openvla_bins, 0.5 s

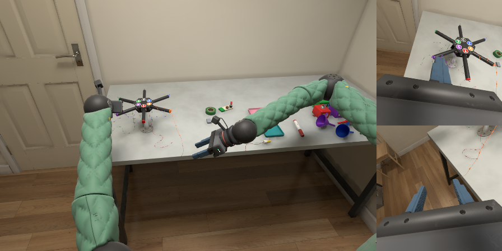R 36 100 969, -81 38 44, 19 -55 82, 60. L -314 -81 1011, -6 -10 99, 100 0 6, 0. Camera 1582, 1 -80 -60

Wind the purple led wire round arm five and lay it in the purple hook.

129 128 129 128 128 128 139 94 65 175 141 110 124 0
